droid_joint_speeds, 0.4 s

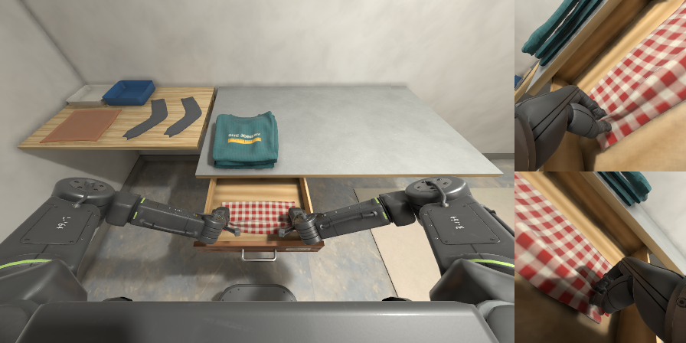R joints 66 39 -125 111 6 -63 112, 397 -139 715, -3 0 -100, 100 3 -3, 1, tips 13 27 105, 18 40 105, 3 40 105, -11 40 103, -23 40 92. L joints 64 37 -123 110 8 -65 111, 399 126 715, -4 0 -100, -100 2 4, 0, tips 14 -30 105, 18 -43 106, 2 -40 106, -10 -38 102, -23 -40 92. Torso joints 738. Base. Head 0 52. Camera 129 0 1401, 61 0 -79, 0 -100 0

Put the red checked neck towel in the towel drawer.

[-0.07, -0.01, 0.01, -0.04, -0.18, -0.05, 0.07, 0.52, -0.010, -0.134, 0.045, 0.010, 0.124, 0.030, -0.003, 0.099, 0.014, -0.004, 0.082, 0.002, -0.005, 0.072, 0.004, -0.07, 0.00, 0.01, -0.03, -0.19, -0.05, 0.07, 0.53, -0.013, 0.140, 0.048, 0.007, -0.115, 0.026, -0.004, -0.102, 0.016, -0.006, -0.086, 0.004, -0.002, -0.079, 0.001, 0.000, 0.000, 0.000, 0.000, 0.00, 0.00]
